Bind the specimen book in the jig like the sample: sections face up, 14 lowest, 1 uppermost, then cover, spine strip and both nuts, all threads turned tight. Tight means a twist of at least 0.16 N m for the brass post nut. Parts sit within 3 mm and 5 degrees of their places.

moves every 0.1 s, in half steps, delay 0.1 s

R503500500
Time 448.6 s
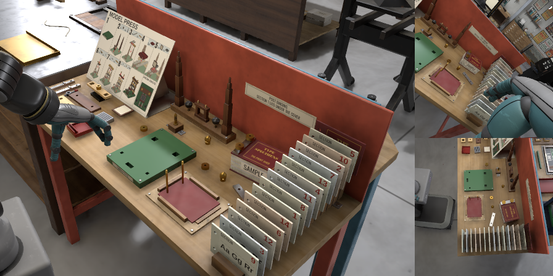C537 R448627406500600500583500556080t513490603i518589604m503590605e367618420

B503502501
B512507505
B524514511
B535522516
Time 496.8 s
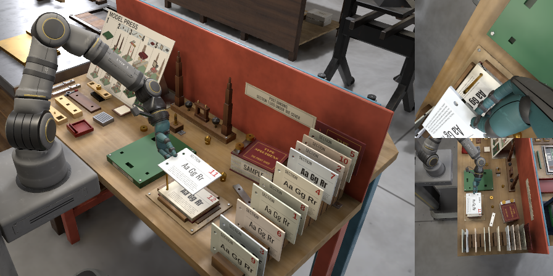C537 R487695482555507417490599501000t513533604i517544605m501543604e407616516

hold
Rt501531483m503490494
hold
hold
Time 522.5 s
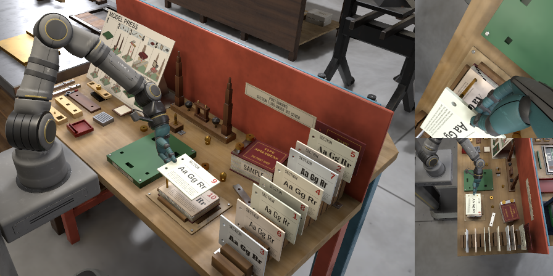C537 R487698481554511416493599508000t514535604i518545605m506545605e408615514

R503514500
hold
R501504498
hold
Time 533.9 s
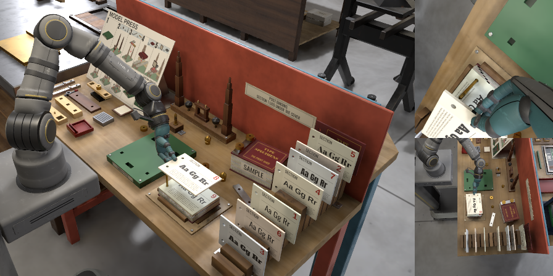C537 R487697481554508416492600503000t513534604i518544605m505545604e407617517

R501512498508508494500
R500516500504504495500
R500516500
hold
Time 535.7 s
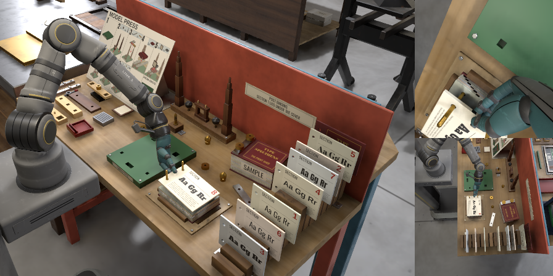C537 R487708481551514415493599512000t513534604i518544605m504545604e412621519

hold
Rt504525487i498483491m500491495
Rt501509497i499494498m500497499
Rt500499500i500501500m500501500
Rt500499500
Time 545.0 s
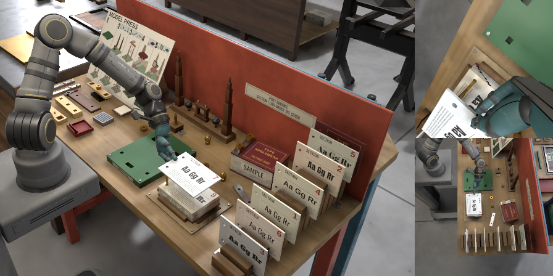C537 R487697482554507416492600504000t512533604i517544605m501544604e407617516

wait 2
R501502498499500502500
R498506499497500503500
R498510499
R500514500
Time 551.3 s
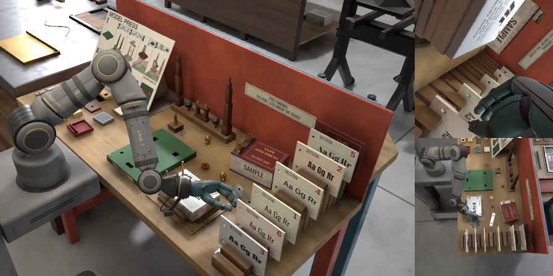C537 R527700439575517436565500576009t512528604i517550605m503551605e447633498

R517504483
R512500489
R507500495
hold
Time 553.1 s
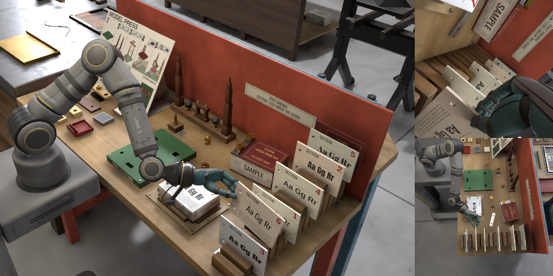C537 R527686439575518436565502576000t513534604i518544605m508545605e441624497

R469432534474502528500
R466456537469502531500
R463480542467502533500
R462498546466502531500
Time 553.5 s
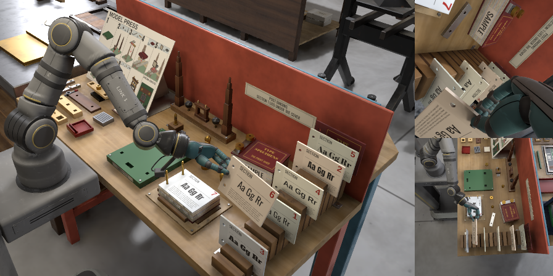C537 R521673445572519433563523574000t513533604i518544605m508545605e422611498

R459508546466502531500
R460510548466502531500
R459512549467502533500
R459512549467502533500
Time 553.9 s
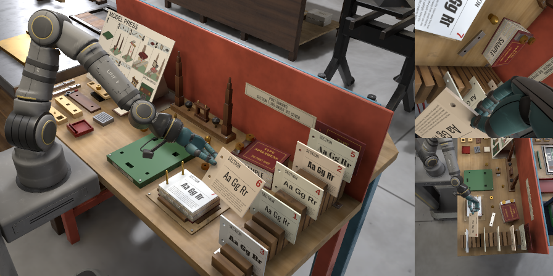C537 R514673453567518428556551565000t513533604i518544605m508545605e411608502

R457514548467502533500
R459514546469502531500t506532481i498479488m497487492
R463516545469502531500
R464518543469502534500
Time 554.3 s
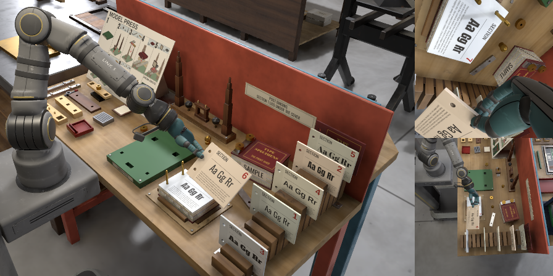C537 R506676461563517424544573552000t513533604i518544605m506545605e402608505

R465522541469502534500m501491495
R465524541469502534500m501493497
R465524541469502534500
R465524541471502535500m500491495
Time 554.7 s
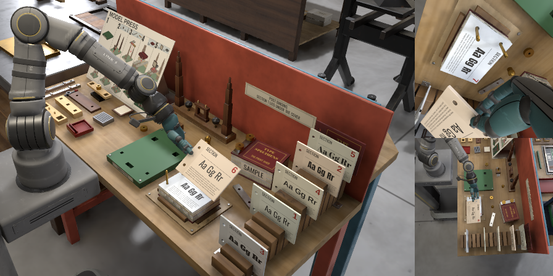C537 R499679469559514420528589536000t514533604i517544605m504544604e400607504

R465524541471502535500
R467524540471502535500t505532481m502493496
R468528538470500533500
R472534534476500529500
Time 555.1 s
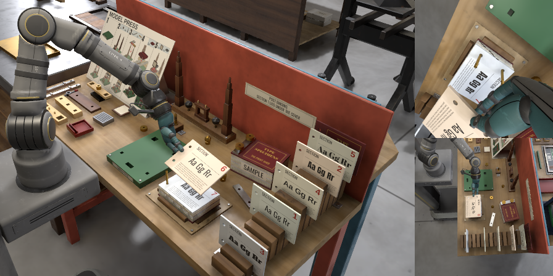C537 R491684477555510417505599515000t514533604i517544605m502544604e403610507

R478544526481500523500
R487554515488502514500t504532481m501492496
R495552506
R499542502499500502500
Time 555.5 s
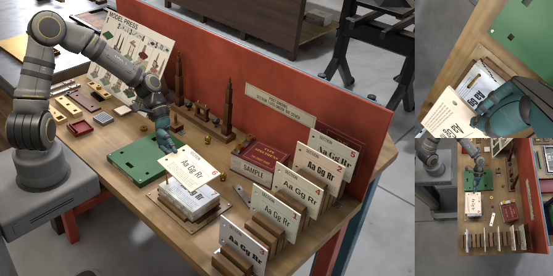C537 R488691481554508416492600504000t514533604i517544605m503544604e406614513

R501524498
R501512498m500491495
hold
hold
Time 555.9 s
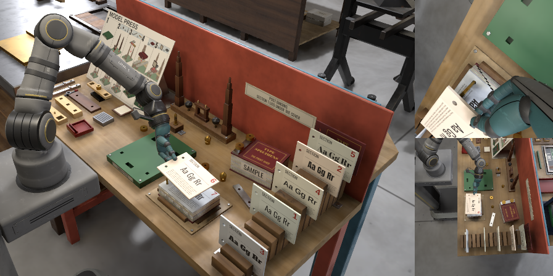C537 R487697482554508416491600503000t514533604i517544605m504544604e408617516

hold
R501502498497496500500
R501504498493492502500
R498510499492490501500
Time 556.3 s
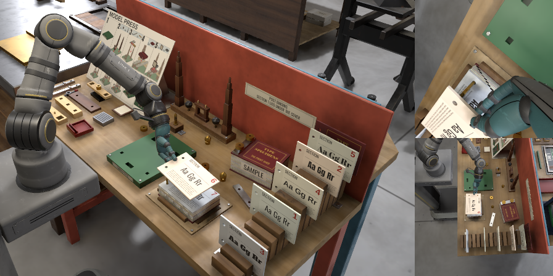C537 R487697482554508416491600503000t514533604i517544605m503544604e408617517

R498514499
R500516500497496500500
R501514498
R501510498
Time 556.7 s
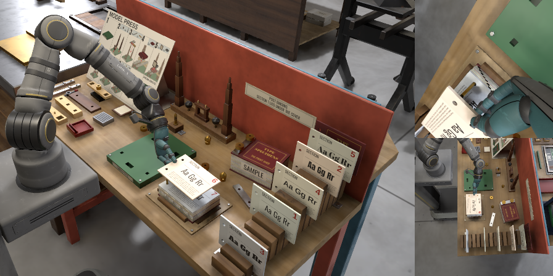C537 R487699481558505419491600499000t514533604i517544605m503544604e407619519

hold
hold
hold
R502512501503500503500
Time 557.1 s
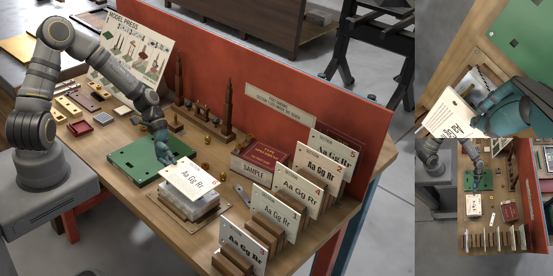C537 R487701481558505419491600499000t514533604i517544605m503544604e407620519

R502524501506502505500
R503530500508502506500t503532481i498478488m501492496
R503528500
R501516498503500503500
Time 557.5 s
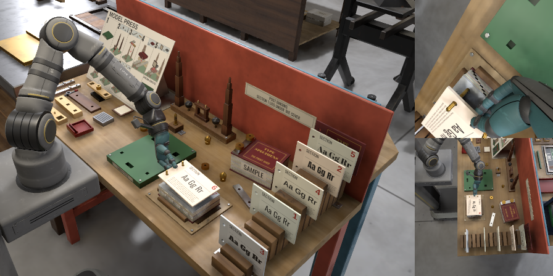C537 R487705482557509419488599502000t513533604i518544605m502544604e410620519

hold
hold
hold
Rt501517493i499489495m501496498
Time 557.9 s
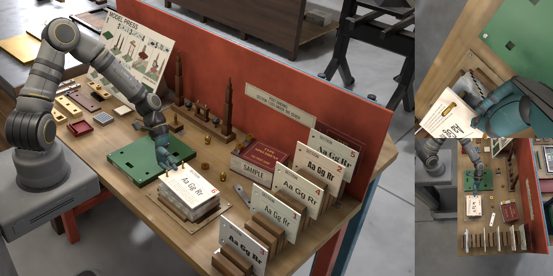C537 R487706482558510419487599503000t513533604i518544605m502544605e411621520

Rt501500500i500499500m500499500
Rt500499500i500501500m500501500
Rt500499500i499502500m500502500
R501500498t500499499i500502499
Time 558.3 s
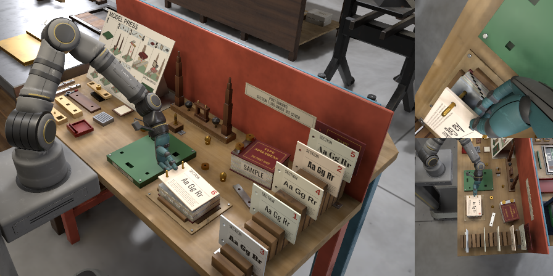C537 R487706482558510419487599503002t513531605i519545606m502545605e411621520

Rt500498500i500503500m500503500
Rt500498499i500504500m499505500
Ri500503500m499506500
R499502502i500501500m499506501
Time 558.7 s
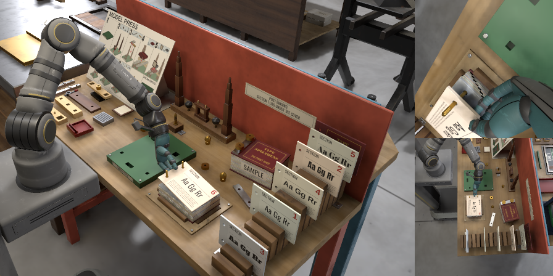C537 R487706481557510419487599503006t513529604i518549605m502546603e411621520

R496502505m499506502
R491498511m499507502
R487492515501500498500
R486470517508500494500m500502501
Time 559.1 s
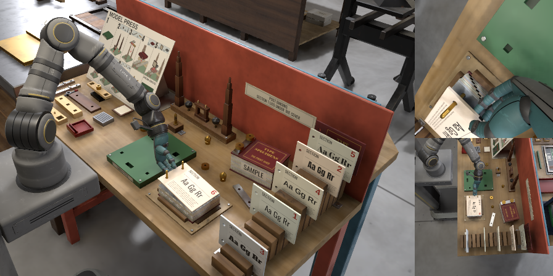C537 R486706483558510419487599503010t513528603i519550605m501552605e410621520

R488442514514500486500m500498500
R501422508522500480500t500500501e451448446
R522420505527500473500i499501500m501498500e461452441
R553434502532500472500m502499500e486468454
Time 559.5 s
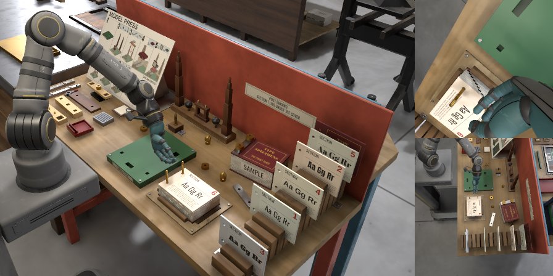C537 R485696485559513420496599513010t513528604i519550605m501551605e403614514

R584454500532500472500
R606472498533500473500
R618482496533500473500
R620486496536498473500
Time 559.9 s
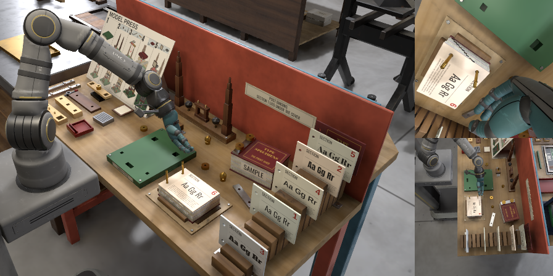C537 R500688485561519423513593533010t513528604i518551605m503551605e404610508

R620488496536498473500
R620488496536496473500
R622488498534496471500
R619488498534498471500
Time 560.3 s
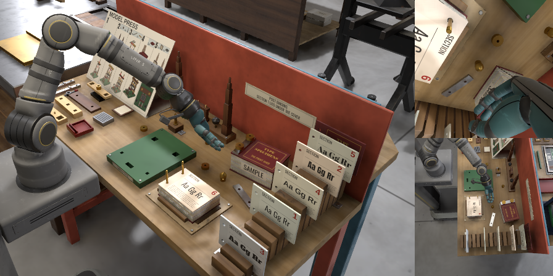C537 R521686485565524428528580553010t513528604i518551605m503551605e416612506

R615490500534498471500
R607490503533500470500
R596494507531500469500
R585496514530502467500
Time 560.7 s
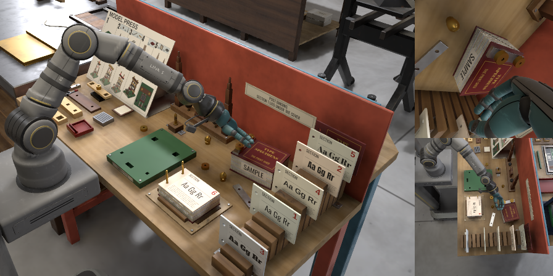C537 R542683485570526433541562567010t513528604i518551605m503551605e429616502

R579498514530504467500
R578498516528506466500
R577498514528506466500
R577498514528506466500
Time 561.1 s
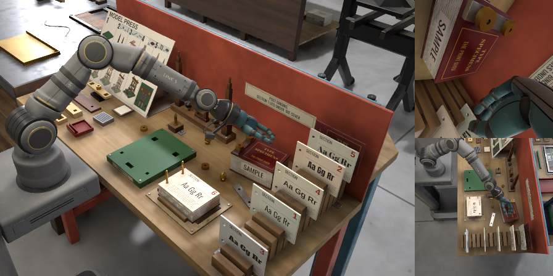C537 R556682487573524435554539575010t513528604i518551605m503551605e437625504

R577498514528506466500
R577498514528506466500
R573498512526504469500
R567500501522504474500
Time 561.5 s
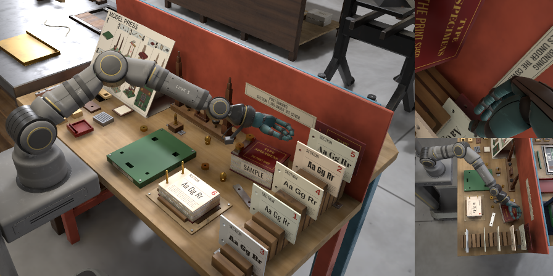C537 R572681490574519436563510577010t513528604i518551605m503551605e447642507

R557502488514502483500
R546504479508500491500
R533502476
R522500477501500498500
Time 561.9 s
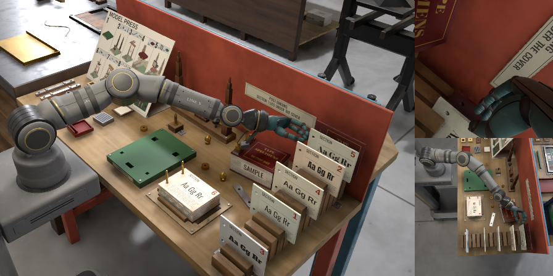C537 R581681487575518437564500577010t513528604i518551605m503551605e453652502

R514500483
R508498491
R504500495
hold
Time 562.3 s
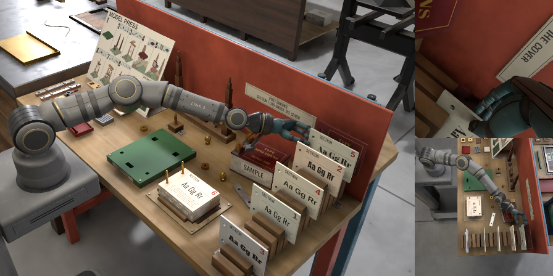C537 R583681485575518437564500576009t513528604i518551605m503550605e455653499

hold
hold
hold
Rm500501501
hold
R498500499
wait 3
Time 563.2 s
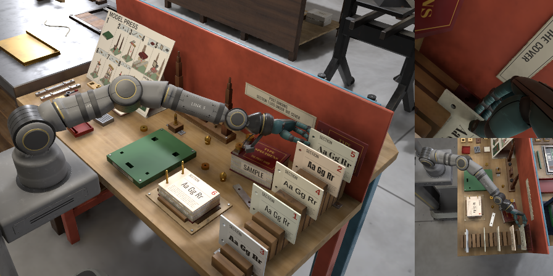C537 R583681485575518436564500576010t513528604i518551605m503551606e455653499

Rt500502500i500497500m500496499
Rt500504500i500495500m500494499
Rt500504500i500494500m500494500
Rt500504500i500494500m500495500
R499498502t500501500i500497500m500500499
